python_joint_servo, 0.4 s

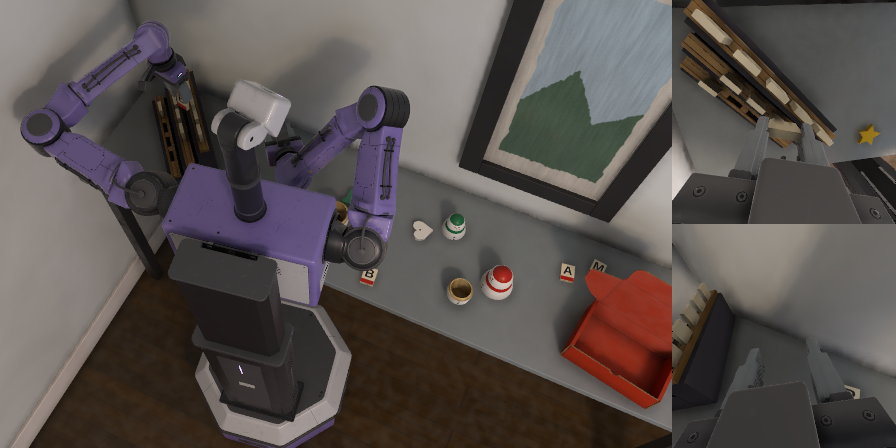R joints 132 -1 49 134 -4 80 -60, 424 72 175, 81 47 -36, 50 -87 -1, 50. L joints 124 80 66 112 -40 -110 44, 448 351 214, 4 -14 -99, -39 -91 12, 35. Torso joints 677. Base. Camera -561 -323 1595, 47 10 -88, 25 -97 2
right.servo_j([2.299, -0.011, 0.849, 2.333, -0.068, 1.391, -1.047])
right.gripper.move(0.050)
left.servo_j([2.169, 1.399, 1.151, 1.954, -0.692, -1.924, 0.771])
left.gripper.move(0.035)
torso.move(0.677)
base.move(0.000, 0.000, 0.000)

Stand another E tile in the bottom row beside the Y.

left.servo_j([2.105, 1.594, 1.109, 1.891, -0.856, -1.754, 0.098])
left.gripper.move(0.000)
